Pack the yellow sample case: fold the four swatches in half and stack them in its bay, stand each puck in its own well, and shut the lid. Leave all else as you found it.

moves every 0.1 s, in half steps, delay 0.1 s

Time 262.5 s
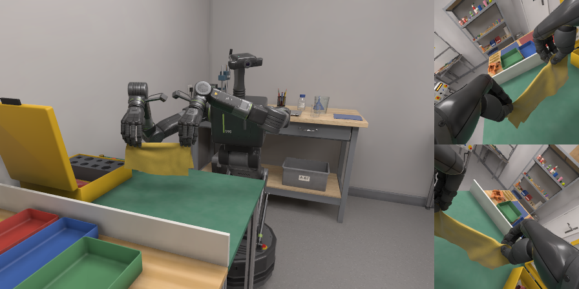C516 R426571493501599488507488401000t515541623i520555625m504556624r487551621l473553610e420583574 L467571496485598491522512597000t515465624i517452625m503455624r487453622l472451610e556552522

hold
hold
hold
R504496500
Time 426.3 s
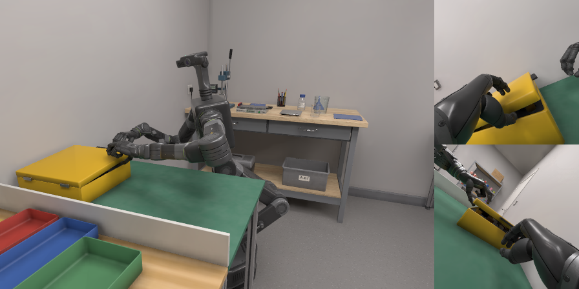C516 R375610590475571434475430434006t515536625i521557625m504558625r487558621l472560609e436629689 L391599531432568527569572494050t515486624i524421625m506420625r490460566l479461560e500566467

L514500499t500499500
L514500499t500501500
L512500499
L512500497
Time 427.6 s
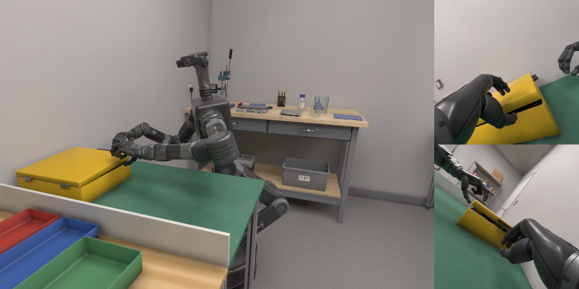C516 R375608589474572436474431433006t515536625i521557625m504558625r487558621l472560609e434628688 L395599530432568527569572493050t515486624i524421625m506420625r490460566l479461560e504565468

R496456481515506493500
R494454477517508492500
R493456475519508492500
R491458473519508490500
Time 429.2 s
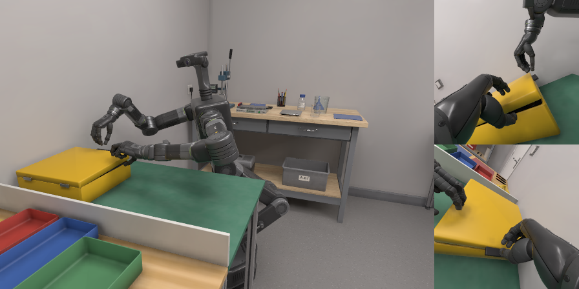C516 R364591559493599491438488422006t515536625i521557625m504558625r487558621l472560609e398588645 L395599529432568527569572493050t515486624i524421625m506420625r490460566l479461560e504565468

R493510475
R494518481500500500500
R495524485
R499520492
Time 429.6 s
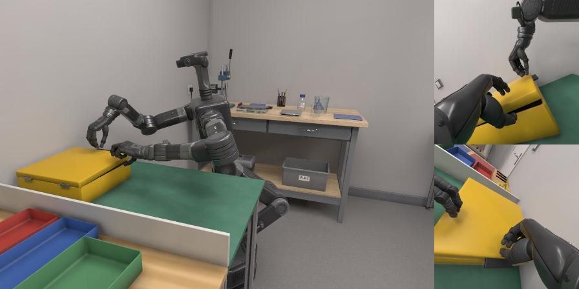C516 R362595553494600493438490422006t515536625i521557625m504558625r487558621l472560609e399588641 L395599529432568527569572493050t515486624i524421625m506420625r490460566l479461560e504565468

R500512498 L502496502
R502506502
R502508504
R502510502
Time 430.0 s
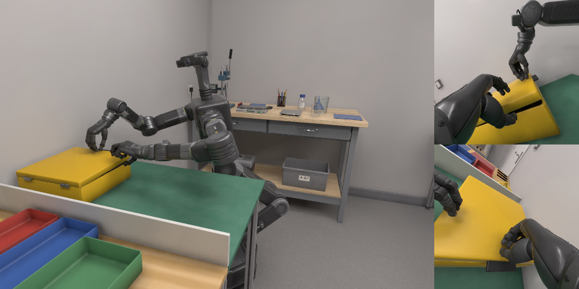C516 R362596553493599492438490422006t515537625i521557625m504558625r487558621l472560609e399589641 L395599530432568527569572493050t515486624i524421625m506420625r490460566l479461560e504565468

R500512502t500499500
R500514502
R500516502
R500514502
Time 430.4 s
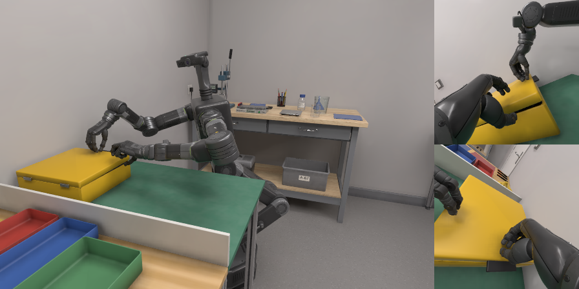C516 R362598553493600492438490422006t515536624i521557625m504558625r487558621l472560609e400591641 L395599529432568527569572493050t515486624i524421625m506420625r490460566l479461560e504565468

R502504502
R504506502
R502508502
hold
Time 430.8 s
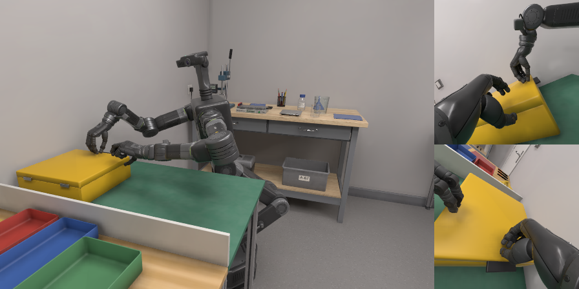C516 R362599553493599492438490422005t514537624i521557625m504558625r487558621l472560609e400591642 L395599530432568527569572493050t515486624i524421625m506420625r490460566l479461560e504565468

hold
R500500502
R500492502t501496500i500503500m500503500r500503500l500503500
R502478504t501495500
R505466509m500502500
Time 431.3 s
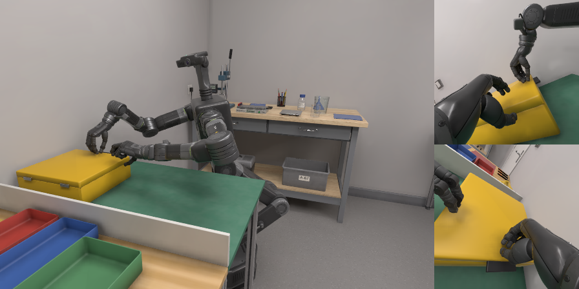C516 R361599553494600493438490422009t515535624i521559625m504559625r487559621l472561609e399590641 L395600529432568527570572494050t515486624i524421625m506420625r490460566l479461560e504565468

R509458515t500496500i500504500m500504500r500504500l501504500
R508460521i500503500m500503500
R507462525t500495500i500506500m500506500r500506500l500505500
R508472523i500504500m500504500
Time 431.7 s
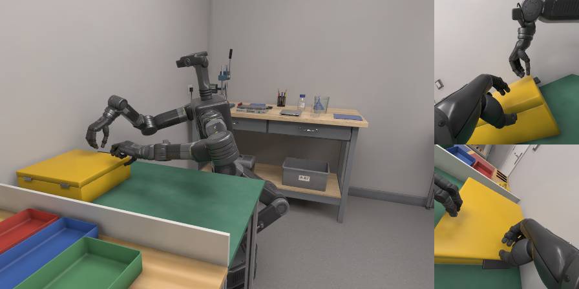C516 R363591555493599492438490422017t515531624i521563625m504563625r487563621l473566609e398587643 L395599529432568527569572493050t515486624i524421625m506420625r490460566l479461560e504565468

R506482517t500497500
hold
hold
hold
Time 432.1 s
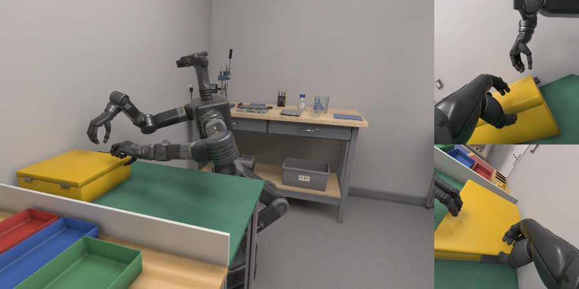C516 R363588558493599492438490422024t515527624i521566625m504566625r487567621l472568609e398586644 L395599529432568527569572493050t515486624i524421625m506420625r490460566l479461560e504565468

R505496513498500500500t500498500i500502500m500502500r500502500l500502500 L506494499t500502500i500498500m500499500
R509492525498500502500t500497500i500503500m500503500l500503500 L509490493498498500500t500503500i500497500m500498500
R512490535496500504500t500496500i500504500m500504500r500504500l500505500 L513488489
R514488538m500502500r500502500l500503500 L513486487500498500500t500502500i500498500m500498500
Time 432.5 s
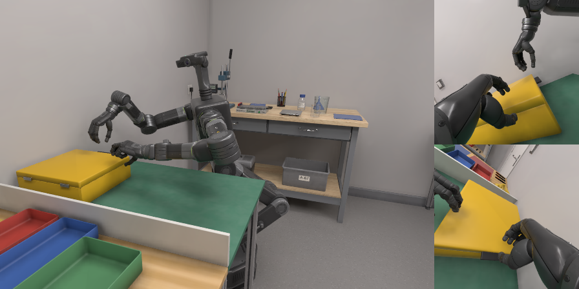C516 R365587562492599491438488423029t515525624i521569625m504569625r487569621l472571609e398588647 L396598528432569526570572494054t515488624i524418625m506418625r490460566l479461560e507565468

R516488540496500502500t500495500i500505500m500505500r500505500l500505500e494498544 L516486484500496500500t500502500i500498500m500498500
R516486542496500504500t500497500i500502500m500502500r500502500l500502500e490488555 L516484480t500502500m500498500
R517488546496500504500t500494500i500506500m500506500r500506500l500506500e494494556 L518482478500496500500t500503500i500497500m500497500
R519488548496500504500t500498500i500502500m500502500r500502500l501502500 L519480476m500498500
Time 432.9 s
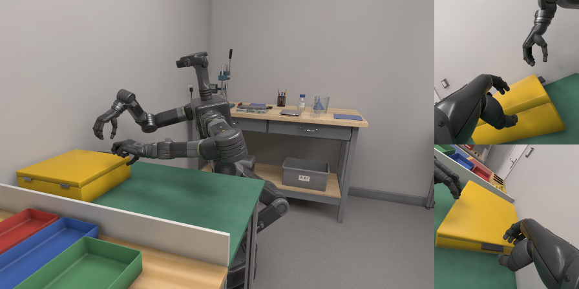C516 R368585570490599488438484423038t515520624i521573625m504573625r487574622l472576609e397587658 L400596523431569524570571495059t515490624i524416625m506416625r490460566l479461560e514563469

R521488550496500504500t500493500i500507500m500507500r500507500l501507500 L519480474500496500500t500504500i500496500m500496500
R521488550496500504500t500498500i500502500m500502500r500502500l500502500 L519480472500496502500t500502500i500498500m500498500
R521488552494500503500t500493500i500507500m500507500r500507500l500506500 L521480470500496502500t500504500i500496500m500496500
R521490552494500503500t500498500i500502500m500501500r500502500l500501500 L521480468500496500500t500502500i499498500m500498500
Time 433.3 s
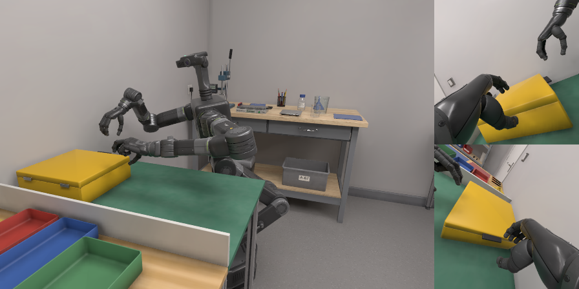C516 R371583580487598484439479424048t515516624i521579625m504579626r487579622l472581609e398590667 L403592517430568523569572498066t515493624i524413625m506413625r490460566l479461560e522561472

R523488555493500505500t500493500i500507500m500506500r500507500l500507500 L522478466500496500500t500504500i499496500m500496500
R523490553495500506500t500498500i500501500m500501500r500501500l500502500 L522476464500496500500t500502500i500499500m500498500
R523490553495502506500t500493500i500506500m500507500r500506500l500506500 L522476462500496500500t500505500i500496500m500496500
R523492553494502503500t500498500i500501500m500502500r501501500l500501500 L522476464500496500500t500502500i500498500m500498500
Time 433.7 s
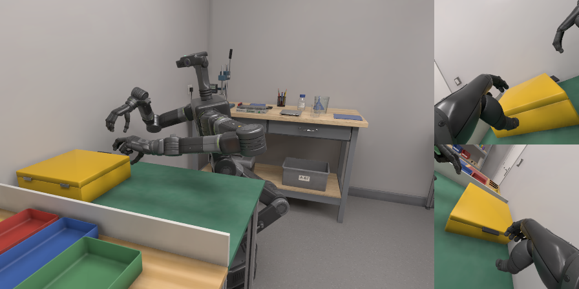C516 R376581590483596480439474425058t515510624i521583626m504583626r487584622l472587609e401593677 L408588509430568521570572500073t515497624i524409625m506409625r490460566l479461560e531560476

R521490550494502503500t500493500i500507500m500507500r501507500l501503500 L522476464t500505500i500495500m500496500
R521492548493502505500t500498500i500502500m500502500r500502500l500501500 L520476464500496500500t500502500i500498500m500498500
R521492546495502506500t500493500i500507500m500507500r500507500l500505499 L520476462t500504500i500496500m500496500
R520494544496502504500t500498500i500502500m500502500r500502500l500503499 L520478464500496500500i500498500m500498500
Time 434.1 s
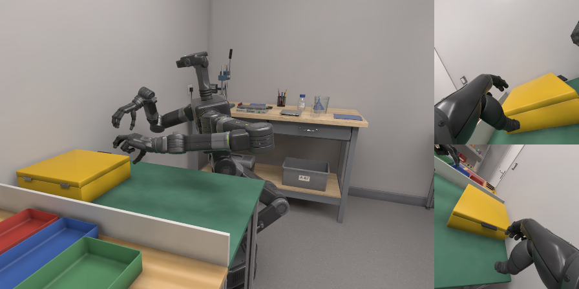C516 R380580600479595476439468427069t515505624i521589626m504589626r488589622l472591609e405595687 L412583501429568519570572501081t515501624i524405625m506406625r490460566l479461560e538559480

R518494542494500503500t500493500i500507500m500507500r500507500l500506497 L518478466t500503500i500497500m500496500
R518496538494500503500t500498500i500502500m500502500r500502500l500504499 L515480467498498500500m500498500
R514496536496502504500t500493500i500507500m500507500r500507500l499507497 L513482471500498500500t500503500i500497500m500497500
R513496529498502504500t500494500i500505500m500506500r500506500 L513484475500498500500
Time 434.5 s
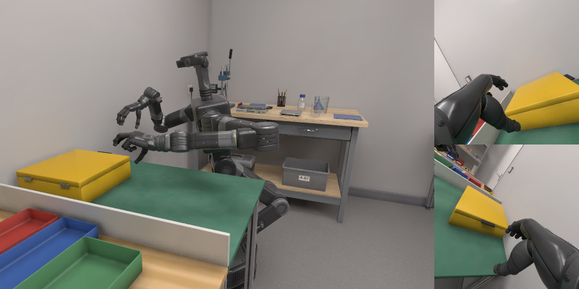C516 R383579607476593472439464429080t515499624i521595626m504594626r488595622l472595607e409597695 L415580494429568518570572502088t515505624i524402625m506402625r490460566l479461560e543559483

R508498517 L508490485500498500500
R503498506
hold
R498498502
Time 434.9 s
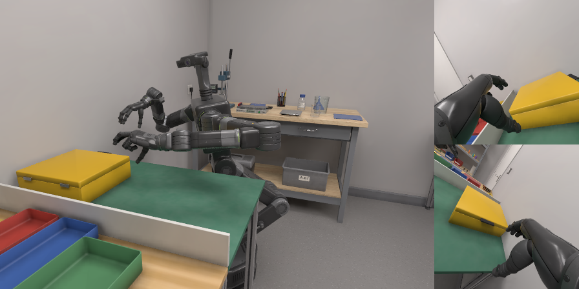C516 R384578609475593472439463430090t514494624i521599626m504600626r487600622l472599605e410597697 L416578492429568517570572503090t515506624i524400625m507401625r490460566l479461560e544559484

hold
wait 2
R498500504 L500500504
hold
L498498502
